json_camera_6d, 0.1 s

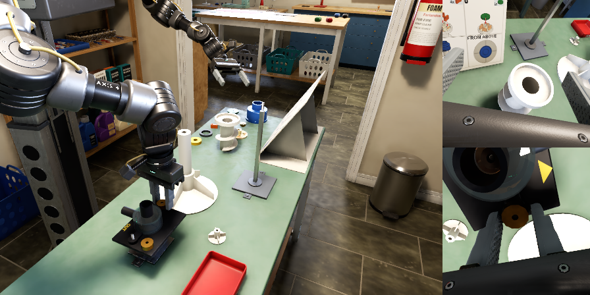R -150 138 767, -3 86 51, -86 -28 43, 33. L 53 -256 1172, 41 78 -48, -83 10 -54, 110. Base. Camera 1356, 2 -86 -51
{"right": {"position": [-0.150, 0.138, 0.767], "rotation": [-0.515, 0.422, -0.746, -0.857, -0.281, 0.432], "gripper": 0.033}, "left": {"position": [0.053, -0.256, 1.172], "rotation": [0.372, -0.624, -0.687, -0.835, 0.099, -0.542], "gripper": 0.110}, "base": [0.000, 0.000, 0.000]}

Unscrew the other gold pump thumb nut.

{"right": {"position": [-0.149, 0.140, 0.766], "rotation": [-0.870, 0.230, -0.436, -0.492, -0.453, 0.743], "gripper": 0.033}, "left": {"position": [0.053, -0.256, 1.172], "rotation": [0.372, -0.624, -0.687, -0.835, 0.099, -0.542], "gripper": 0.110}, "base": [0.000, 0.000, 0.000]}
